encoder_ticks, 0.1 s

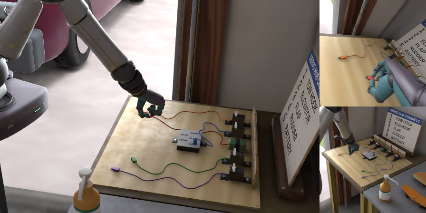R joints -16 39 24 110 85 -1 -105, 436 336 58, -4 1 -100, 62 78 -2, 0, tips 18 35 107, 19 57 108, 6 38 76, -10 41 57, -22 40 51. Torso joints 753. Camera 1027 -842 833, -37 79 -48, 89 45 4
1862,2489,2321,3301,3013,2036,854,0,18,35,107,19,57,108,6,38,76,-10,41,57,-22,40,51,753

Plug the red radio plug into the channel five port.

1769,2485,2313,3244,3117,1780,762,0,20,56,93,23,38,95,6,39,75,-10,41,57,-21,40,51,754
